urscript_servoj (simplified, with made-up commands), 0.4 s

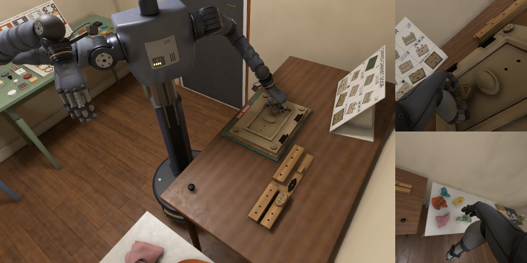R joints -4 110 43 126 102 -81 48, 401 -300 563, 0 0 -100, 100 0 0, 96, tips 15 -12 123, 21 106 124, 4 106 125, -13 107 122, -28 104 102. L joints -56 34 25 111 20 -32 38, 232 504 38, 1 -1 -100, -87 -49 -1, 20, tips 17 -23 106, 17 -70 108, 7 -45 63, -10 -43 56, -22 -41 51. Torso joints 878. Base. Camera 1104 -182 1052, -66 18 -72, 38 92 -11
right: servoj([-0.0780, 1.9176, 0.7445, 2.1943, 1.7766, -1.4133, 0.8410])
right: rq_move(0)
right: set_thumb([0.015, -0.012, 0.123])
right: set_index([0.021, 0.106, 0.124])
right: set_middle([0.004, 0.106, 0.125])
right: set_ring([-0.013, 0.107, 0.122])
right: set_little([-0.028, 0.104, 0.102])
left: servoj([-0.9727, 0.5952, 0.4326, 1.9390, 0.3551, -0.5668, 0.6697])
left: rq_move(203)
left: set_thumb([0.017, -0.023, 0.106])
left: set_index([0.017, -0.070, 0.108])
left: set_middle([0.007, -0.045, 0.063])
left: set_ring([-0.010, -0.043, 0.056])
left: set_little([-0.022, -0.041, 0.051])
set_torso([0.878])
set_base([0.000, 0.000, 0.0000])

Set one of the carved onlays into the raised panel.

left: servoj([-0.9659, 0.5964, 0.4196, 1.9112, 0.3717, -0.5267, 0.6660])
left: rq_move(243)
left: set_thumb([0.017, -0.031, 0.104])
left: set_index([0.019, -0.060, 0.104])
left: set_ring([-0.011, -0.043, 0.056])
left: set_little([-0.021, -0.041, 0.052])
set_base([0.000, 0.000, -0.0002])
